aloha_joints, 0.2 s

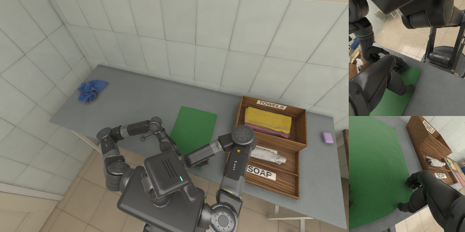R joints 102 7 -112 136 72 -106 168, 287 -65 18, 1 0 -100, 79 -61 0, 58, tips 16 8 124, 21 82 125, 4 80 125, -12 81 122, -28 83 110. L joints 54 50 -57 125 101 -82 -55, 281 121 17, -1 -1 -100, 53 85 -2, 49, tips 14 -16 124, 20 -80 125, 4 -80 125, -13 -77 122, -27 -78 109. Torso joints 255. Base. Camera -18 -115 1010, 48 25 -84, 35 -93 -7
[0.934, 0.869, -0.990, 2.177, 1.757, -1.438, -0.965, 0.51, 0.014, -0.016, 0.124, 0.020, -0.080, 0.125, 0.004, -0.080, 0.125, -0.013, -0.077, 0.122, -0.027, -0.078, 0.109, 1.789, 0.121, -1.960, 2.374, 1.256, -1.845, 2.924, 0.61, 0.016, 0.008, 0.124, 0.021, 0.082, 0.125, 0.004, 0.080, 0.125, -0.012, 0.081, 0.122, -0.028, 0.083, 0.110, 0.255, 0.000, 0.000, 0.000]

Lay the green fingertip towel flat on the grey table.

[0.931, 0.874, -0.989, 2.179, 1.759, -1.438, -0.968, 0.55, 0.015, -0.012, 0.124, 0.021, -0.081, 0.125, 0.004, -0.081, 0.125, -0.013, -0.082, 0.122, -0.027, -0.083, 0.109, 1.784, 0.117, -1.968, 2.378, 1.254, -1.849, 2.933, 0.65, 0.015, 0.007, 0.124, 0.021, 0.083, 0.125, 0.004, 0.081, 0.125, -0.012, 0.080, 0.122, -0.028, 0.083, 0.110, 0.255, 0.000, 0.000, 0.000]
